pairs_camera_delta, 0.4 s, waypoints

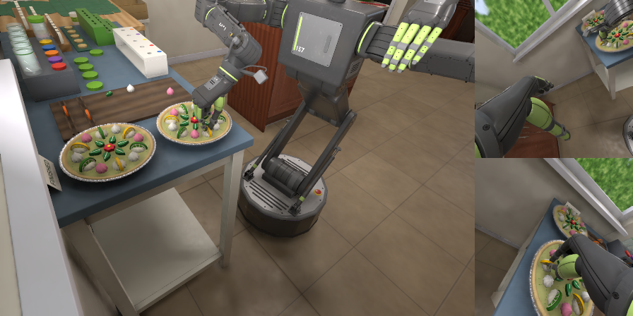R -82 -90 714, -12 75 65, -84 27 -46, 0, tips 16 40 124, 16 56 125, 7 45 63, -10 43 56, -22 42 51. L 364 -229 580, -8 73 68, 68 -45 57, 96, tips 15 12 123, 21 -106 124, 4 -106 125, -13 -107 122, -28 -104 102. Base. Camera 1339, 8 -73 -68

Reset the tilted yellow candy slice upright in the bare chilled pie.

R: position x=-1 y=+0 z=+1 grip=+1 thumb thumb_x=+0 thumb_y=-4 thumb_z=+0 index index_x=-1 index_y=+4 index_z=+0 middle middle_x=+0 middle_y=+0 middle_z=+0 ring ring_x=+0 ring_y=-1 ring_z=+1 little little_x=+0 little_y=+0 little_z=+0 | L: position x=+0 y=+0 z=+0 | base forward=+0 left=+0 turn_left=+0.0
